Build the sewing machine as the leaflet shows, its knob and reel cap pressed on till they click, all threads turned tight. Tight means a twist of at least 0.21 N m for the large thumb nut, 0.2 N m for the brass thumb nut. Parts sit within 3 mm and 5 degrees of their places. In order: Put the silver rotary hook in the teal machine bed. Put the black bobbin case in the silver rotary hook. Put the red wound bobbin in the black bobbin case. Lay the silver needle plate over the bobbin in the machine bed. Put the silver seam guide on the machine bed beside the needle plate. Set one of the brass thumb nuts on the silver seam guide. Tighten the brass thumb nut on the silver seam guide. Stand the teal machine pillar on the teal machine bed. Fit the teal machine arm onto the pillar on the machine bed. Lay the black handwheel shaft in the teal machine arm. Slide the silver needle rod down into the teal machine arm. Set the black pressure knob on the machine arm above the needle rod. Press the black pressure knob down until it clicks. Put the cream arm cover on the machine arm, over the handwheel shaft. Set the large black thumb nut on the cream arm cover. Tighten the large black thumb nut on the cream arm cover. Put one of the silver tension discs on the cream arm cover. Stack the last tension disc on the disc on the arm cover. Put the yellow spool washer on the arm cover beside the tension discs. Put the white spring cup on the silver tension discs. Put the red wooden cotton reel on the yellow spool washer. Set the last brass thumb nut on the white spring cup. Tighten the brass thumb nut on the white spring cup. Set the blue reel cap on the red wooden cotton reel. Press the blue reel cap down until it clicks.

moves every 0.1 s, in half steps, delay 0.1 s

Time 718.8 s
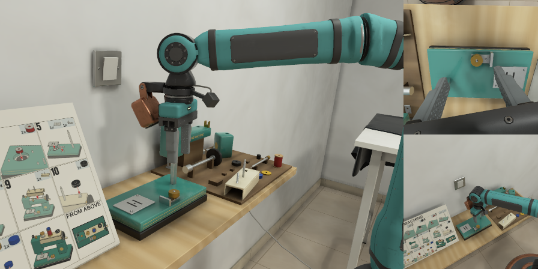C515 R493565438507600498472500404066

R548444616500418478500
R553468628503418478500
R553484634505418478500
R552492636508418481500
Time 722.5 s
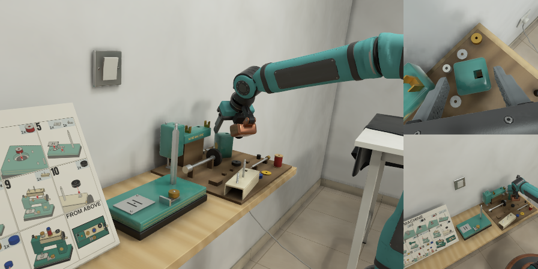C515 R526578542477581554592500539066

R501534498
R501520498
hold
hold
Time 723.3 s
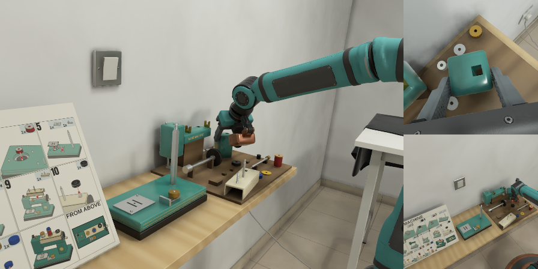C515 R526584542477581554592500539054

hold
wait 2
R503482497500502500500
R507466494500504500500
R524454484496514498500
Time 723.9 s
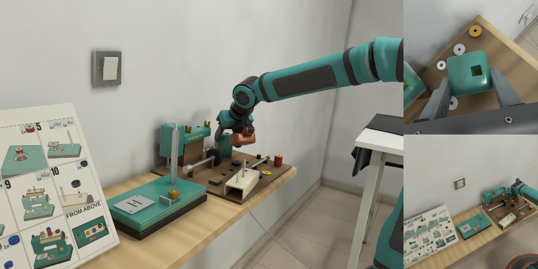C515 R526583542477581554592500538054

R540452471494526498500
R541458460491536496500
R532466458489544496500
R518472459488546497500
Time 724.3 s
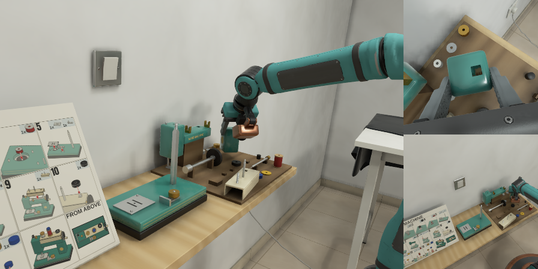C515 R532576537488584553598500522054

R509474461488548499500
R504476462488548500500
R501476464488548501500
R499476464488548502500
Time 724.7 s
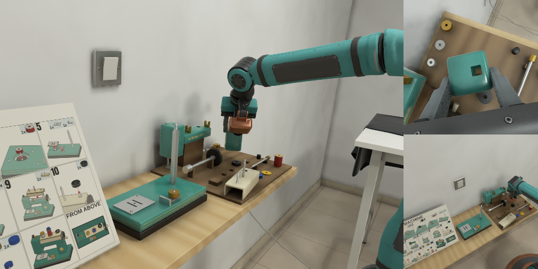C515 R533573531500587549600500498054

R496476464488548503500
R496474464488548503500
R495476464488548502500
R493476465488548503500
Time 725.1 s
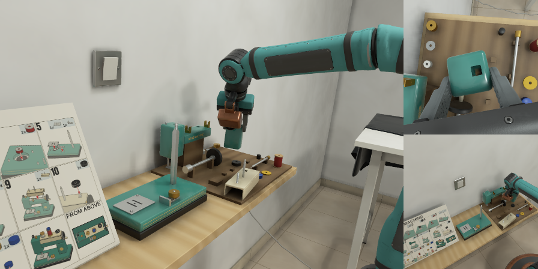C515 R532569525513591540595501469054

R492476465489550504500
R492476464491550506500
R490474462492550506500
R490474464492548507500
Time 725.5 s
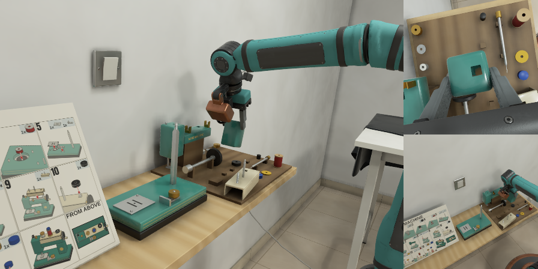C515 R531566519520593530582501443054

R490476464492548506500
R490476465494548505500
R489476464494548505500
R489474465494548506500
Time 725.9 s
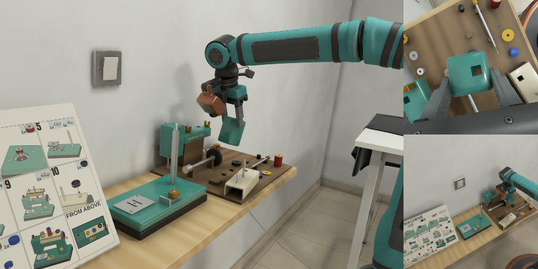C515 R529563514524595520564500423054

R490474465495548506500
R489474465496550505500
R489474465499550506500
R489474465498550504500
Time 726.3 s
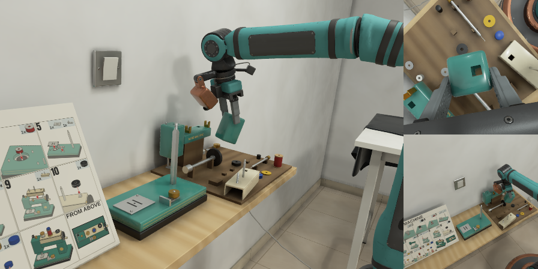C515 R527559509525596512543500410054

R489474465498548504500
R489474466499548504500
R489474466499548502500
R489474465500550502500
